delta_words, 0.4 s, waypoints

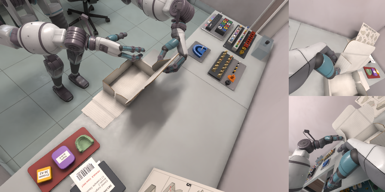R 43 558 625, 80 18 58, 59 -8 -80, 118, tips 22 -12 152, 30 128 154, -3 126 154. L 170 525 476, -66 53 -54, -73 -26 63, 9, tips 21 -45 151, 30 -75 154, 6 -74 153. Base. Camera 1498, 15 85 51, 98 -18 0

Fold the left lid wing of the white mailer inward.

R left 36 up 24 near 32 tipaway 2 tipleft 2 close 10t500505501i500495501m502492501 L right 28 up 29 away 36 tipnear 7 cw 7 tipright 14 open 21t500514500i500488500m500489501 B500500500
